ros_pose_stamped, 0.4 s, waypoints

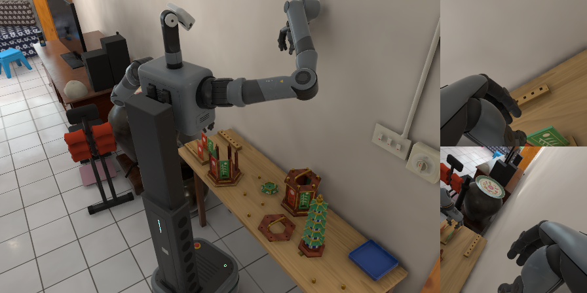R 520 -221 750, 1 -1 -100, 40 92 0, 38, tips 17 20 123, 26 74 125, 6 74 124, -13 40 67. L 419 209 209, 4 0 -100, -99 11 -4, 20, tips 17 -29 124, 25 -65 125, 6 -65 124, -13 -40 67. Base. Camera -812 -994 1345, 60 54 -59, 65 -76 -4
right_pose: {position: {x: 0.5195, y: -0.2214, z: 0.7503}, orientation: {x: 0.205, y: 0.979, z: -0.002, w: 0.004}}
right_gripper: {position: 0.0380}
right_thumb: {thumb_x: 0.0171, thumb_y: 0.0196, thumb_z: 0.1232}
right_index: {index_x: 0.0260, index_y: 0.0740, index_z: 0.1245}
right_middle: {middle_x: 0.0056, middle_y: 0.0741, middle_z: 0.1241}
right_ring: {ring_x: -0.0131, ring_y: 0.0402, ring_z: 0.0667}
left_pose: {position: {x: 0.4191, y: 0.2090, z: 0.2093}, orientation: {x: -0.669, y: 0.743, z: -0.015, w: 0.016}}
left_gripper: {position: 0.0198}
left_thumb: {thumb_x: 0.0165, thumb_y: -0.0286, thumb_z: 0.1238}
left_index: {index_x: 0.0251, index_y: -0.0650, index_z: 0.1245}
left_middle: {middle_x: 0.0056, middle_y: -0.0648, middle_z: 0.1243}
left_ring: {ring_x: -0.0131, ring_y: -0.0405, ring_z: 0.0667}
base: {forward: 0.0000, left: 0.0000, turn_left: 0.000}

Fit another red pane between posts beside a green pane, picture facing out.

right_pose: {position: {x: 0.5193, y: -0.2213, z: 0.7498}, orientation: {x: 0.205, y: 0.979, z: -0.002, w: 0.004}}
right_gripper: {position: 0.0375}
right_thumb: {thumb_x: 0.0163, thumb_y: 0.0203, thumb_z: 0.1232}
right_index: {index_x: 0.0265, index_y: 0.0742, index_z: 0.1245}
right_middle: {middle_x: 0.0056, middle_y: 0.0733, middle_z: 0.1241}
right_ring: {ring_x: -0.0133, ring_y: 0.0400, ring_z: 0.0662}
left_pose: {position: {x: 0.4520, y: 0.2630, z: 0.1693}, orientation: {x: -0.594, y: 0.804, z: -0.016, w: 0.015}}
left_gripper: {position: 0.0204}
left_thumb: {thumb_x: 0.0166, thumb_y: -0.0281, thumb_z: 0.1235}
left_index: {index_x: 0.0254, index_y: -0.0650, index_z: 0.1245}
left_middle: {middle_x: 0.0056, middle_y: -0.0642, middle_z: 0.1242}
left_ring: {ring_x: -0.0133, ring_y: -0.0407, ring_z: 0.0662}
base: {forward: -0.0001, left: 0.0000, turn_left: 0.000}
